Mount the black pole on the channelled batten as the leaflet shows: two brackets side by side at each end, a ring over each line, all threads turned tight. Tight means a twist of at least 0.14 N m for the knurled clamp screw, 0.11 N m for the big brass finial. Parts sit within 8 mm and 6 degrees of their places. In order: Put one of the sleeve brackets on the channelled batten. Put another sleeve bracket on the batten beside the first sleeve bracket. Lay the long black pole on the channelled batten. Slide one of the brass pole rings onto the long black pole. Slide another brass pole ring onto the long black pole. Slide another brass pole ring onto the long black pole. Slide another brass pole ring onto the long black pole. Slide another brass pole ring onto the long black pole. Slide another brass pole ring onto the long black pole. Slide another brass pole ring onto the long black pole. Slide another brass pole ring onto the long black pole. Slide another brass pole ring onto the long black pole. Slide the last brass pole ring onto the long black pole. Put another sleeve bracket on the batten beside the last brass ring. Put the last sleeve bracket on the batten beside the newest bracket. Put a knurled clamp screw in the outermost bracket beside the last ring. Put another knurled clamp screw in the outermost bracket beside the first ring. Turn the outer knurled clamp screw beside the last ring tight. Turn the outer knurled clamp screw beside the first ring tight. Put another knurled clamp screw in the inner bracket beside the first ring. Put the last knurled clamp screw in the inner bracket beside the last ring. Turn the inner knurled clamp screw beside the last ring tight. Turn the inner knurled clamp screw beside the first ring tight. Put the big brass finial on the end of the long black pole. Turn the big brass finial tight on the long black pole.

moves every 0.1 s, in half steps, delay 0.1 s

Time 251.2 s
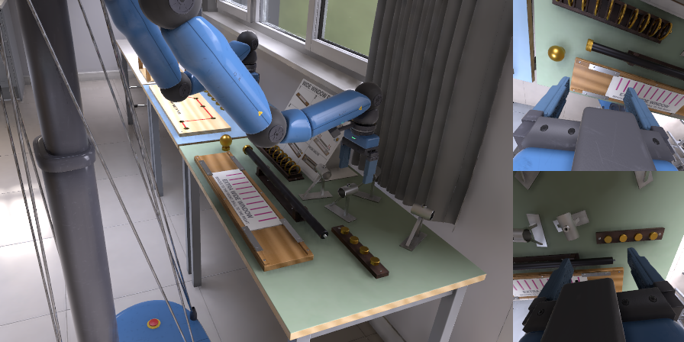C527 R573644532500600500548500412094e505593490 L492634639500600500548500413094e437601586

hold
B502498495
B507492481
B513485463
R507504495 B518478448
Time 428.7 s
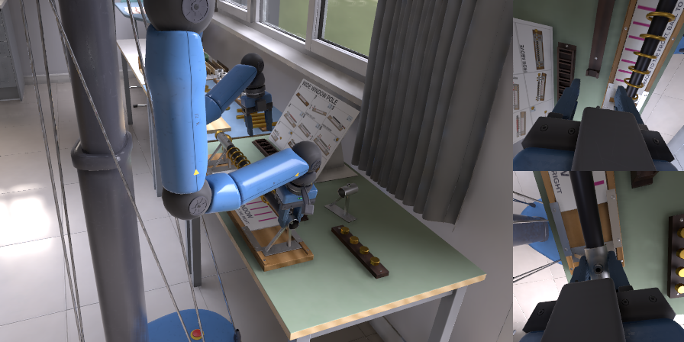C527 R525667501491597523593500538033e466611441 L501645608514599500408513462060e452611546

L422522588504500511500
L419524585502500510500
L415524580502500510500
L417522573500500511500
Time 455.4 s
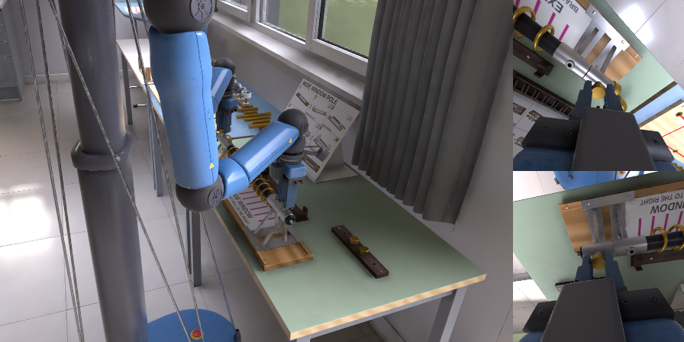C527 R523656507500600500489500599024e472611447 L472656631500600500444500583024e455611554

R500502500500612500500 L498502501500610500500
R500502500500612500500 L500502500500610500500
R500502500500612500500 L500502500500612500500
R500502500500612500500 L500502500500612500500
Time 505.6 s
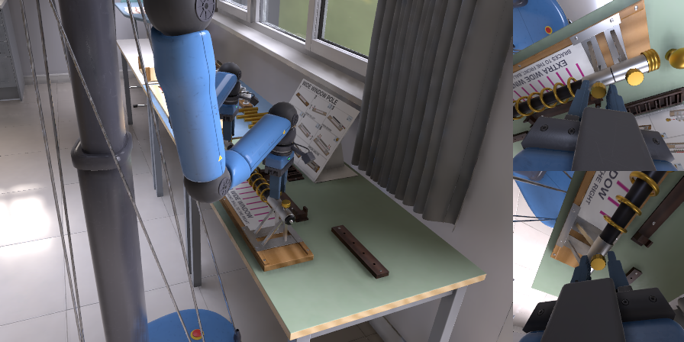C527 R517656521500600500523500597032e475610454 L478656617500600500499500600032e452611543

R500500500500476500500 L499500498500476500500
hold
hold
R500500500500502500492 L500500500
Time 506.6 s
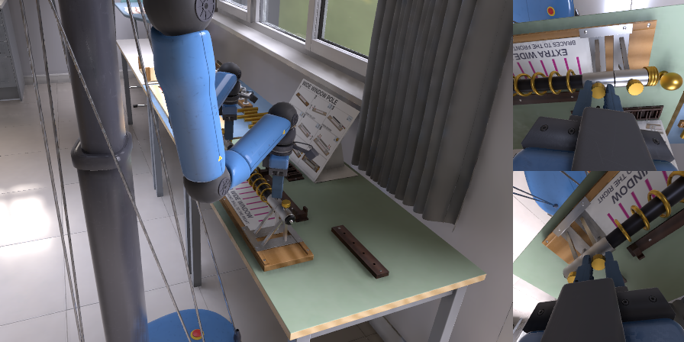C527 R517656521500600500518500598024e475610454 L478656617500600500493500600024e452611543

R500500500500616500500 L500500500500618500500
R500500500500618500500 L500500500500620500500
R500500500500620500500 L500500500499620498500
R500500500500620500500 L500500500499618498500
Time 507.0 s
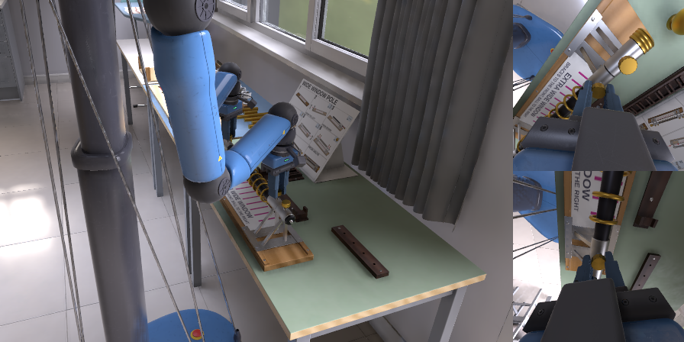C527 R517656521500600500587500549024e475610454 L477656617500600500573500568024e452611543

R500500500500618500500 L500500500500618500500
R500500500500618500500 L499500498502620499500
R500500500500620500500 L499500498499620498500
R501500502500620500500 L500500500500620500500
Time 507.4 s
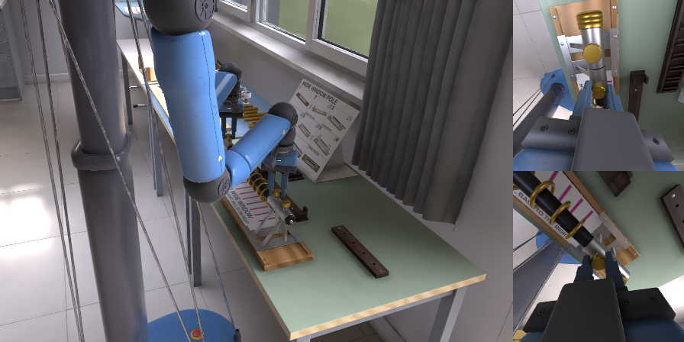C527 R517656521500600500593500462024e475610454 L477656617500600500599500486024e452611543

R501500502500618500500 L500500500500618500500
R500500500502618499500 L499500498500618500500
R500500500502620499500 L499500498500620500500
R500500500500620500500 L499500498499620498500
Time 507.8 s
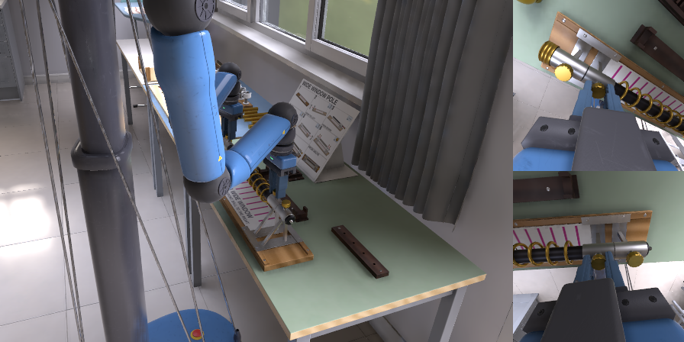C527 R517656521500600500528500404024e475610454 L478656617500600500551500414024e452611543

R501500502500620500500 L500500500499620498500
R500500500500620500500 L500500500500618500500
R500500500502618499500 L500500500500618500500
R500500500502618499500 L500500500500620500500
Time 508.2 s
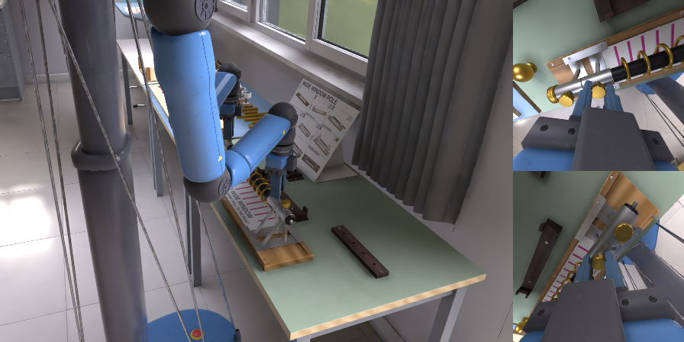C527 R517657521500600500442500418024e475610454 L478656617500600500464500407024e452611543

R500500500500620500500 L499500498500620500500
R500500500500620500500 L499500498500620500500
R500500500500618500500 L500500500500618500500
R500500500500610500510 L500500500499610498510
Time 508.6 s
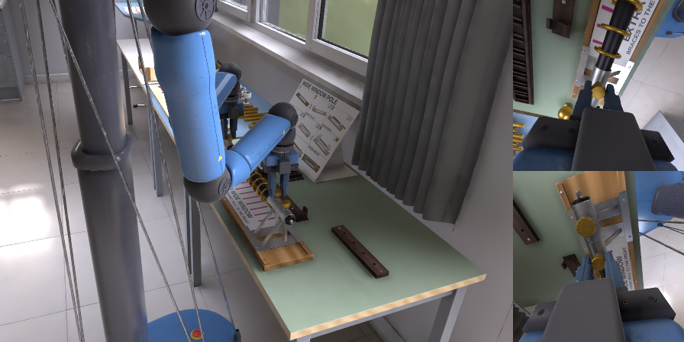C527 R517657521500600500400500494024e475610454 L477656617500600500404500471024e452611543

R500500500500570500508 L500500500499570498508
R500500500500526500500
L499500498500504500500
hold
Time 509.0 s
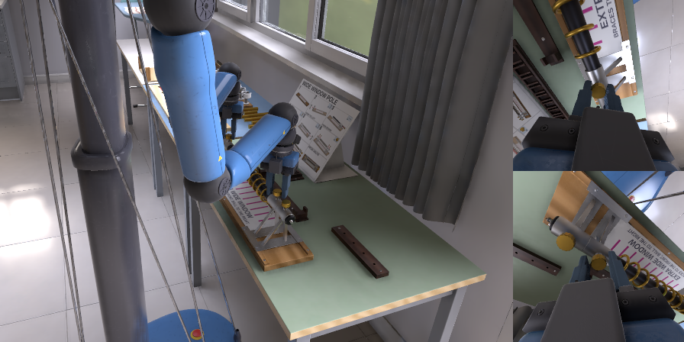C527 R517657521500600500407500536033e475610454 L477656617500600499401500512032e452611543

hold
R500500500500492500500 L500500500502492499500
R500500500500450500500 L500500500500450500500
R500498500502404499500 L500500500500404500500
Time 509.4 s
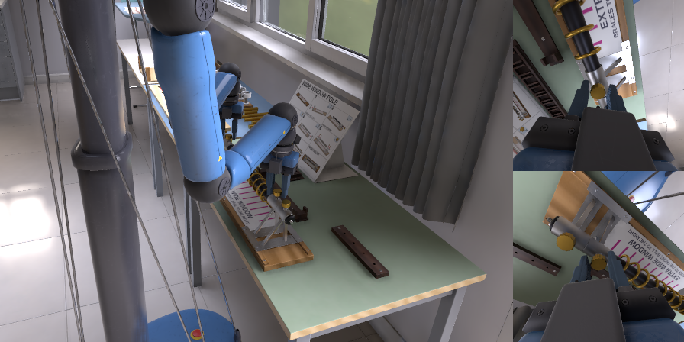C527 R517657521500600500404500529032e475610454 L477656617500600500400500505032e452611543

R500498500500384500500 L501498502500384500500
R500500500500382500500 L500498500500382500500
R500500500500382500500 L500500500500382500500
R500500500500382500500 L500500500500382500500
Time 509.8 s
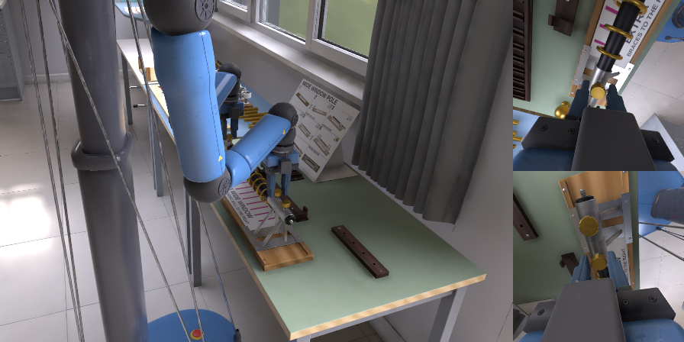C527 R517657521500600500415500447032e475610454 L477656617500600500431500428032e452611543

R500500500500380500500 L500500500500380500500
R500500500500380500500 L500500500498380501500
R500500500500382500500 L500500500498382501500
R500500500500382500500 L500498500500382500500
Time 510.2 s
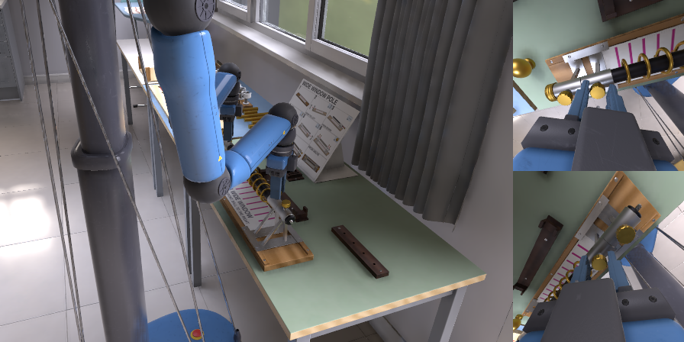C527 R517657521500600500489500401032e475610454 L477656617500600500513499401032e452611543

R500498500500380500500 L500498500500380500500
R500498500500380500500 L500500500500380500500
R500500500500382500500 L500500500500382500500
R500500500500382500500 L499500498498382501500
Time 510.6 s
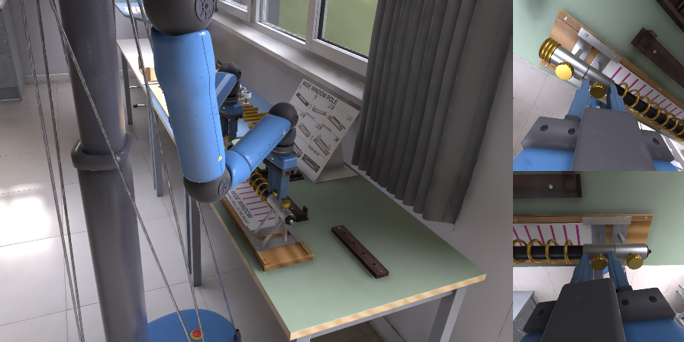C527 R518657521500600500571500430032e475610454 L478656617500600500586500449032e452611543

R500500500500380500500 L500500500498380501500
R500500500500380500500 L500500500500380500500
R500500500500382500500 L500500500500382500500
R499498498500382500500 L500498500500382500500
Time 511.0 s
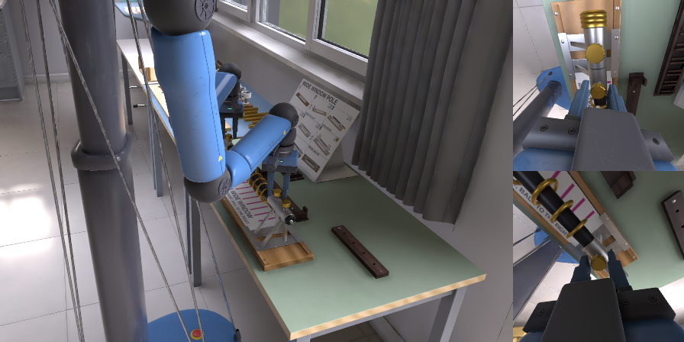C527 R518657521500600500599500512032e475610455 L478656617500600500593500536032e452611543

R499498498500380500500 L500498500500382500500
R500500500500380500500 L499500498500380500500
R500500500502382499500 L500500500500380500500
R500500500502390499486 L500500500500390500486
